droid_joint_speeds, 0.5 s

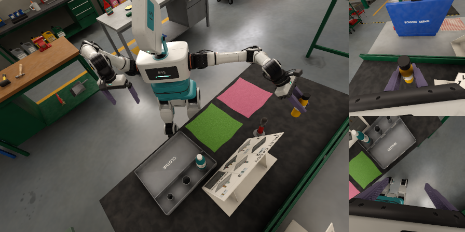R joints 152 22 -124 78 -35 100 -136, 415 -146 411, 0 0 -100, 0 -100 0, 128. L joints 125 96 -99 96 -130 89 -128, 406 730 285, 36 63 -69, 87 -50 0, 36. Torso joints 339. Base. Camera 967 318 1044, -56 -23 -80, -10 97 -21

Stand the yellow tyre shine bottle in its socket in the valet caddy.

[0.00, 0.00, 0.00, 0.00, 0.00, 0.00, 0.00, 0.00, 0.02, -0.38, -0.04, 0.18, 0.18, 0.14, 0.27, 0.78, 0.000, 0.000, 0.000, 0.000]
